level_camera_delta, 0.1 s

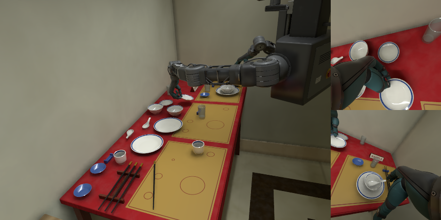R 490 498 1525, 0 100 0, -61 0 79, 96, tips 15 -12 123, 21 106 124, 4 106 125, -13 107 122. L 39 605 1439, 55 84 6, 83 -55 9, 0, tips 16 -41 124, 25 -52 124, 6 -52 124, -10 -40 60. Base. Camera 1435, -5 44 90, 99 11 0

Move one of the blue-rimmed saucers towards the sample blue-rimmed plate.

R500500500 L527492492500517498500t505467481i495514493m499513492r500500498
